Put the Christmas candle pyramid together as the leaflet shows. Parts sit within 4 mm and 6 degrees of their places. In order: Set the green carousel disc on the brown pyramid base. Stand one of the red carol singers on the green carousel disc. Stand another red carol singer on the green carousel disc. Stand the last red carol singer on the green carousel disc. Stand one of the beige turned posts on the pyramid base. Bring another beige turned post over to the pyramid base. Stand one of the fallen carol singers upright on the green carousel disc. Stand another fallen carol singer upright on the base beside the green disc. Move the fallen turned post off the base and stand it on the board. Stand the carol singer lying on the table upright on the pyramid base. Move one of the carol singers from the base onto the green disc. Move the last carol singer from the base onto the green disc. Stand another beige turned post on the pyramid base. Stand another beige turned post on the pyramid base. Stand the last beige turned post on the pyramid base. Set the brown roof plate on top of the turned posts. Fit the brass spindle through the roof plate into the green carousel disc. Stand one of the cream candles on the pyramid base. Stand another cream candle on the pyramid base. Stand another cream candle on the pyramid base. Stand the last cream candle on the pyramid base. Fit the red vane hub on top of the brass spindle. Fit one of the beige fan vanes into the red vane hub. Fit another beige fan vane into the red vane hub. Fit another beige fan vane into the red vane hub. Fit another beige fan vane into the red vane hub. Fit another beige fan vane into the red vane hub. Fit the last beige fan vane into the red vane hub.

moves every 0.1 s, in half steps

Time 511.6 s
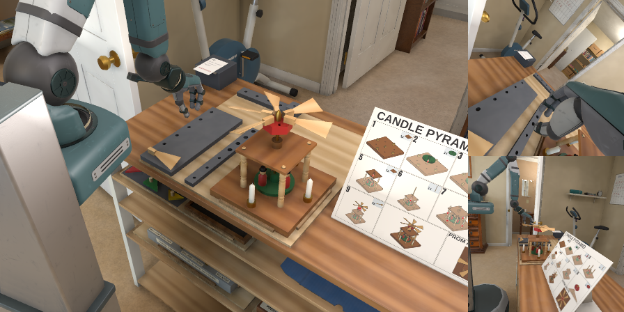C539 R469664498504599510555489583021t515529625i523565625m507565625e451527462

R421576519512506522500
R423578518512506522500
R424580516509506522500
R427582516509504522500
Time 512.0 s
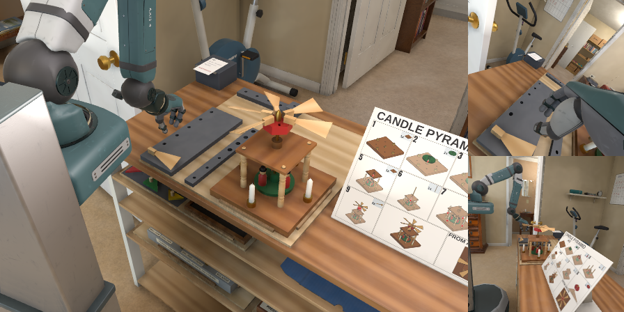C539 R453681502490598518560492580021t515529625i523565625m507565625e449545479

R433580516508504521500
R445572512506504517500
R462562508505502513500
R479550505
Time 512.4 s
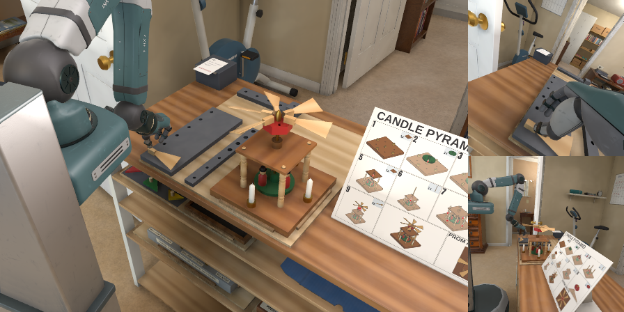C539 R441696505478595522562496578021t515529625i523565625m507565625e444562490

R493542502
R500528500
R500518500
R500510500
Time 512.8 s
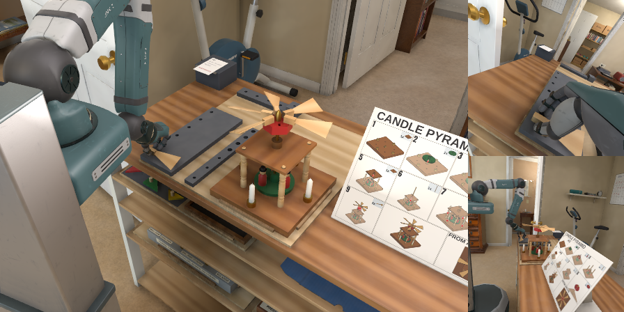C539 R440702505478595523562496578021t515529625i523565625m507565625e444570492

hold
R501502499
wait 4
Rt500506500i500495500m500496501
Rm500496500
